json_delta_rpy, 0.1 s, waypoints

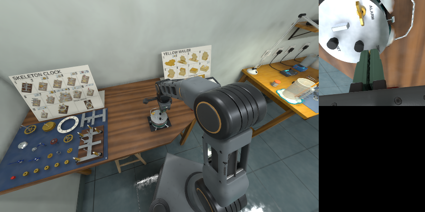R 396 283 99, 0 0 -100, 83 56 0, 1. Base. Head 17 52. Camera 12 189 643, 59 18 -79, 29 -96 0

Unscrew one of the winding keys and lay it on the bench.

{"arm": {"position": {"x": 0.0, "y": 0.1, "z": -0.1}, "rotation": {"roll": 0.2, "pitch": 0.0, "yaw": 35.2}, "grip": 0.00}, "head": {"pan": -0.2, "tilt": -0.1}}
